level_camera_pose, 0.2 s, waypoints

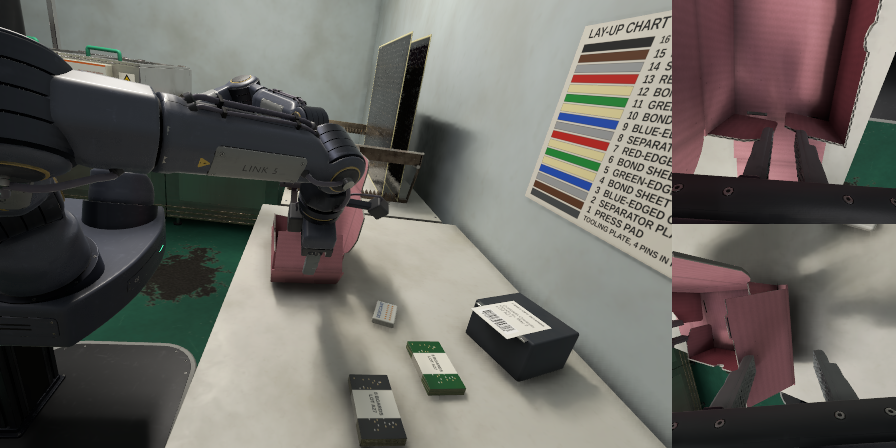R -9 287 563, -8 86 50, 14 50 -85, 59. L -46 319 825, 0 100 0, -99 0 -16, 22. Base. Camera 392, 5 37 93, 99 -14 0
R498572391492586550514550415059 L488580456500600500401500484022 B500500500

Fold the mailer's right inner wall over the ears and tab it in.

R497574397491585552513553416060 L489582456500600500401500484023
